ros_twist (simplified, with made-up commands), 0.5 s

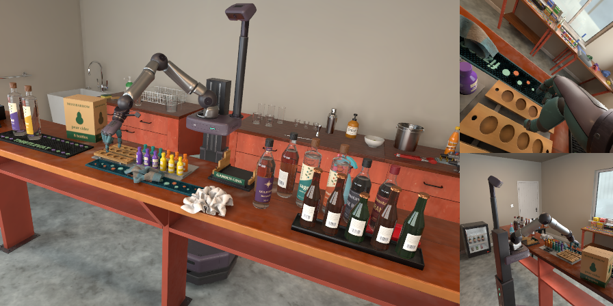R 609 -250 72, 0 0 -100, 100 -3 0, 46, tips 15 5 124, 15 88 126, 6 44 74, -10 40 66, -22 39 59. Base. Camera 1826 819 674, -88 -32 -35, -37 92 9

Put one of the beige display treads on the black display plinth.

twist: {linear: {x: 0.001, y: -0.001, z: -0.004}, angular: {x: 0.02, y: -0.01, z: 0.00}}
gripper: {position: 0.045}
thumb: {thumb_x: 0.000, thumb_y: 0.000, thumb_z: 0.000}
index: {index_x: 0.000, index_y: 0.000, index_z: 0.000}
middle: {middle_x: 0.000, middle_y: 0.000, middle_z: 0.000}
ring: {ring_x: 0.000, ring_y: 0.000, ring_z: 0.000}
little: {little_x: 0.000, little_y: 0.000, little_z: 0.000}
cmd_vel: {linear: {x: 0.000, y: 0.000}, angular: {z: 0.000}}
